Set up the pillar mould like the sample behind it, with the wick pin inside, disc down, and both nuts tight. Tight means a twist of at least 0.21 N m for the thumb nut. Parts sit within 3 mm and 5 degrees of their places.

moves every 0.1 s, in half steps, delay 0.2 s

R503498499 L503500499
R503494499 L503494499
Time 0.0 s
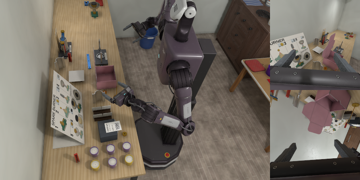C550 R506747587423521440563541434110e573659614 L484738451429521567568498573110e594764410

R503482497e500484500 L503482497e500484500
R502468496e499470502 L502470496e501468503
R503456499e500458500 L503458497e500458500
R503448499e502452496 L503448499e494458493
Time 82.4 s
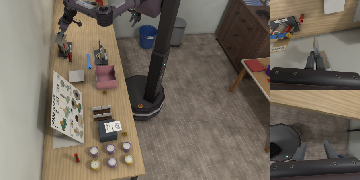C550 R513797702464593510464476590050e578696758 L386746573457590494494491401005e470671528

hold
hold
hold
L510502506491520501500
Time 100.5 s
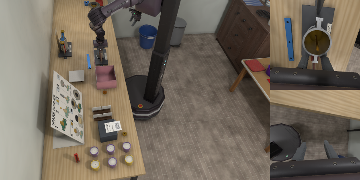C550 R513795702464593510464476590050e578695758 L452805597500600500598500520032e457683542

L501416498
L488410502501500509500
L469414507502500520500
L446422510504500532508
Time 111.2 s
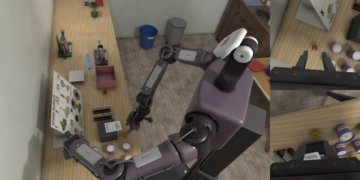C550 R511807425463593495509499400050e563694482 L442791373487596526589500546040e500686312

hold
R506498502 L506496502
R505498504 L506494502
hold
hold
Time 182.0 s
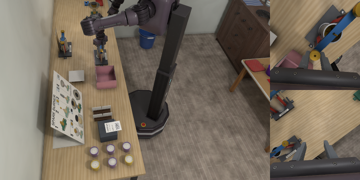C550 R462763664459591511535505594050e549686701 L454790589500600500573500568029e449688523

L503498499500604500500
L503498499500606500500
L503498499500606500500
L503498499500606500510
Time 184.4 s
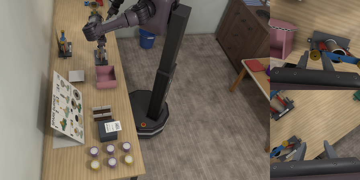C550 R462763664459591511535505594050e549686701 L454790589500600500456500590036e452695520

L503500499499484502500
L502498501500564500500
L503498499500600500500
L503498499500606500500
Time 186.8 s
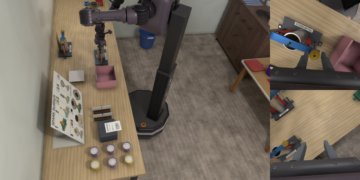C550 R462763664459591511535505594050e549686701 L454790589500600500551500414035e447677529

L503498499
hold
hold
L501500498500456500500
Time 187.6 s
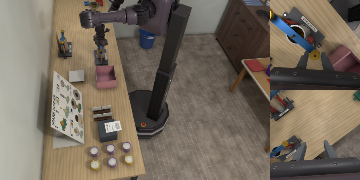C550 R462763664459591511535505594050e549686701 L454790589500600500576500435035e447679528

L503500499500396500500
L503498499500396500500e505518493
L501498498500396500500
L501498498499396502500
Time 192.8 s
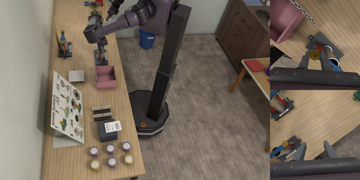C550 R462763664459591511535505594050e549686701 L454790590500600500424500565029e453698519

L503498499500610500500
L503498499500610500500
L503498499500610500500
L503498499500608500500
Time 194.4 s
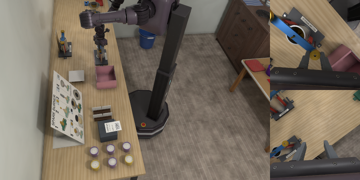C550 R462763664459591511535505594050e549686701 L454790589500600500575500434029e447680528

L503498499500522500500
hold
hold
hold
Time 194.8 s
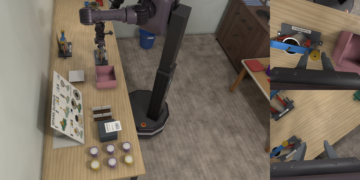C550 R462763664459591511535505594050e549686701 L454790590501600500534500406036e446676530

hold
L503498499500454500500
L503498499500408500500
L502500496499392502500
L502500496499392502500
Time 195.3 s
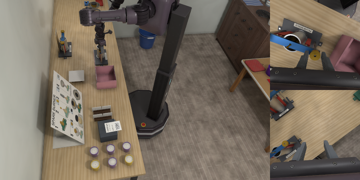C550 R462763664459591511535505594050e549686701 L454790590501600500547500412036e447677530

L501498498502392501500
L500498500502392501500
L503500499500392500500e504518495
L503500499500392500500
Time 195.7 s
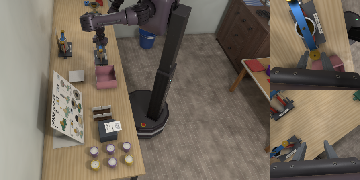C550 R462763664459591511535505594050e549686701 L453790589500600500599500485036e448683525

L501498498500392500500
L501498498500392500500
L503498499500392500500
L503500499500392500500
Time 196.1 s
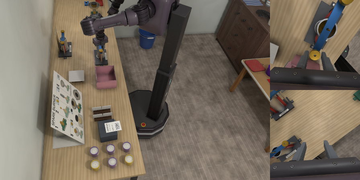C550 R462763664459591511535505594050e549686701 L454790589500600500578500563036e449688523

L503500499500392500500
L503498499500392500500
L500498500500392500500e506514502
L501498498500392500483
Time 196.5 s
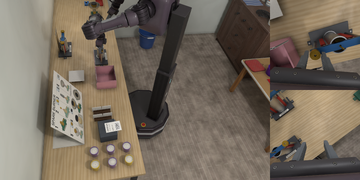C550 R462763664459591511535505594050e549686701 L454790589500600500507500600036e451693521

L503498499500392500500
L503500499500408500500
L503500499500484500500
L503500499500564500500
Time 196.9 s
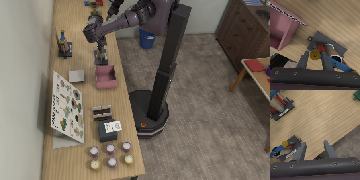C550 R462763664459591511535505594050e549686701 L454790589500600500432500574036e453696519

L503498499498602499500
L503498499499610502500e488476514
L503498499500610500500
L503498499500608500500
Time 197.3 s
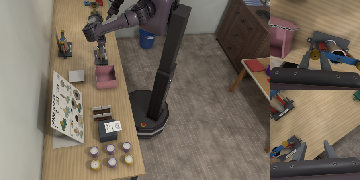C550 R462763664459591511535505594050e549686701 L454790589500600500472500596027e452696520

L503498499500608500500
L503498499500608500500
L503498499500608500500
L503498499500610500500e491474511
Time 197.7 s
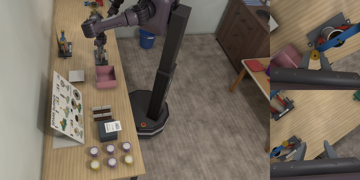C550 R462763664459591511535505594050e549686701 L454790589500600500552500585027e450691522

L503498499500608500500
L503498499500608500500
L503498499500608500500
L503498499500608500500
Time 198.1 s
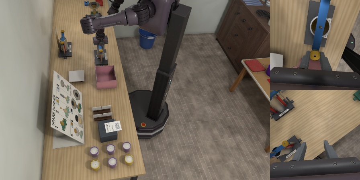C550 R462763664459591511535505594050e549686701 L454790589500600500598500520027e449686524

L503498499500608500500
L503498499500610500510e494472521
L503498499500610500509
L503498499500594500500
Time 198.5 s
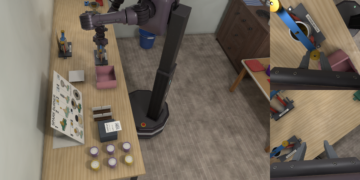C550 R462763664459591511535505594050e549686701 L454790590500600500581500441027e447681527

L503498499500516500500
L501498498500434500500
L502498496500398500500
L502498496500392500500
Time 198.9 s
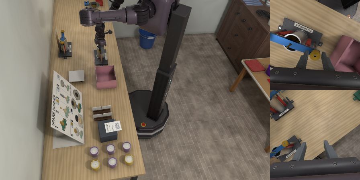C550 R462763664459591511535505594050e549686701 L454790590500600500556500417037e447677529

L501500498500390500500
L501500498500390500500
L502498501500392500500e505518493
L502498501500392500500
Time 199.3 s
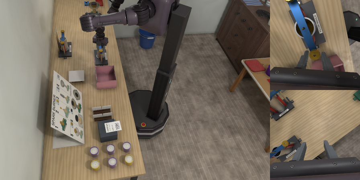C550 R462763664459591511535505594050e549686701 L454790589500600500597500475036e448683526

L501498498499392502500
L502500496499392502500
L501500498500392500500
L503498499500392500500
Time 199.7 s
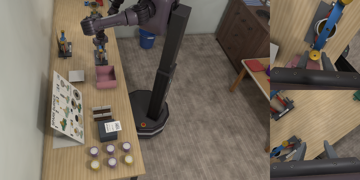C550 R462763664459591511535505594050e549686701 L454790589500600500578500562036e449688523

L502498501500392500500
L503500499500392500500e505516498
L503500499499392502500
L503498499499392502482
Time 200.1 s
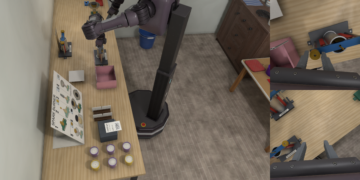C550 R462763664459591511535505594050e549686701 L454790589500600500507500600036e451693521

L503498499500392500500
L501498498500406500500
L501498498500482500500
L501500498500566500500
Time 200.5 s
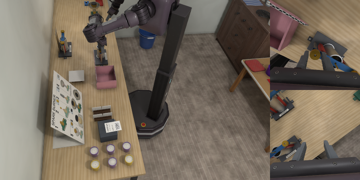C550 R462763664459591511535505594050e549686701 L454790589500600500433500574036e453697520

L503500499500602500500e489478511
L503500499500608500500
L503500499500610500500
L503498499500610500500
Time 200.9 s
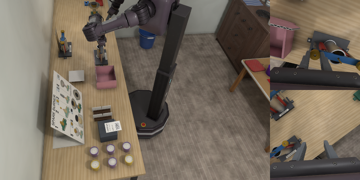C550 R462763664459591511535505594050e549686701 L454790590500600500472500596027e452695520

L503498499500608500500
L503498499500608500500
L503498499500608500500e490474513
L503498499500608500500
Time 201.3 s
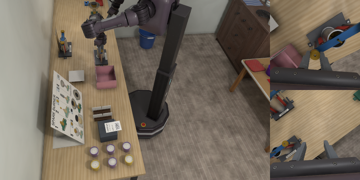C550 R462763664459591511535505594050e549686701 L454790589500600500552500585027e450691522

L503498499500608500500
L503498499500610500500
L503498499500610500500
L503498499500608500500
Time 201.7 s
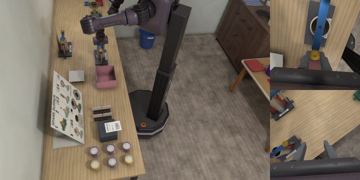C550 R462763664459591511535505594050e549686701 L454790589500600500598500520027e449686524

L503498499500608500500e493470523
L503498499500608500510
L503498499500608500509
L503498499500602500500
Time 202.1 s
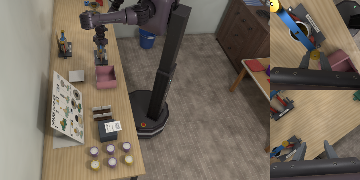C550 R462763664459591511535505594050e549686701 L454790589500600500581500441027e447681527

L503498499500562500500
L503498499500522500500
hold
hold
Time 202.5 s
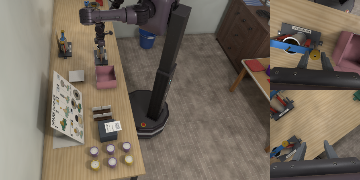C550 R462763664459591511535505594050e549686701 L454790590500600500534500406036e446676530

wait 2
L501500498500454500500
L503498499500408500500
L502498496500392500500
L502498496500392500500
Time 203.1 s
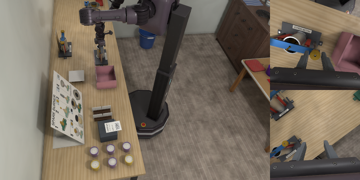C550 R462763664459591511535505594050e549686701 L454790590500600500547500411036e447677529

L503500499500392500500
L503500499500392500500
L501498498500392500500
L500498500500392500500
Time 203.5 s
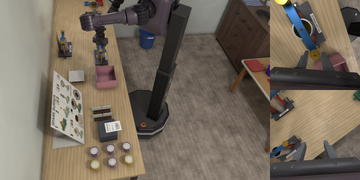C550 R462763664459591511535505594050e549686701 L454790589500600500597500474036e448683525

L503500499499392502500e505518498
L503500499499392502500
L502498501500392500500
L503498499500392500500
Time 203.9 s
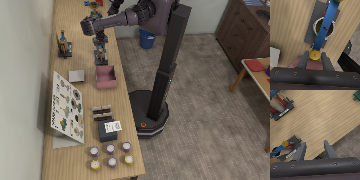C550 R462763664459591511535505594050e549686701 L454790589500600500584500554036e449688523

L503498499500392500500
L501500498500392500500
L501500498500392500500
L503498499500392500482e504514500
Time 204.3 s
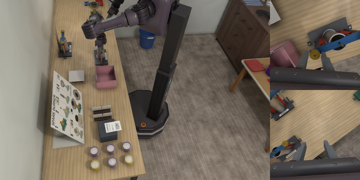C550 R462763664459591511535505594050e549686701 L454790589500600500518500598036e451693521

L503498499500392500500
L501498498500406500500
L501500498500482500500
L503500499500566500500
